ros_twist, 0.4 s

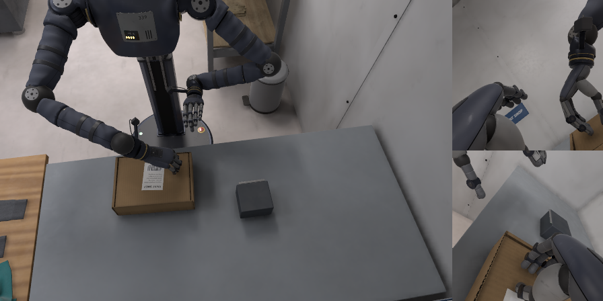R 515 73 100, -1 13 -99, 10 99 13, 21, tips 15 29 124, 21 65 125, 4 66 126, -13 66 121, -28 68 109. L 403 159 175, 91 -2 -42, -42 9 -90, 96, tips 15 12 123, 21 -105 124, 4 -107 125, -12 -107 122, -28 -104 102. Base. Camera 1089 205 1196, -49 7 -87, 9 100 3

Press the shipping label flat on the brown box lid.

right_twist: {linear: {x: 0.001, y: -0.007, z: 0.002}, angular: {x: 0.00, y: 0.00, z: 0.00}}
right_gripper: {position: 0.025}
right_thumb: {thumb_x: 0.000, thumb_y: -0.003, thumb_z: 0.000}
right_index: {index_x: 0.000, index_y: 0.000, index_z: 0.000}
right_middle: {middle_x: 0.000, middle_y: 0.000, middle_z: 0.000}
right_ring: {ring_x: 0.000, ring_y: 0.000, ring_z: 0.000}
right_little: {little_x: 0.000, little_y: 0.000, little_z: 0.000}
left_twist: {linear: {x: 0.000, y: 0.000, z: 0.000}, angular: {x: 0.00, y: 0.00, z: 0.00}}
left_gripper: {position: 0.096}
left_thumb: {thumb_x: 0.000, thumb_y: 0.000, thumb_z: 0.000}
left_index: {index_x: 0.000, index_y: 0.000, index_z: 0.000}
left_middle: {middle_x: 0.000, middle_y: 0.000, middle_z: 0.000}
left_ring: {ring_x: 0.000, ring_y: 0.000, ring_z: 0.000}
left_little: {little_x: 0.000, little_y: 0.000, little_z: 0.000}
cmd_vel: {linear: {x: 0.000, y: 0.000}, angular: {z: 0.000}}
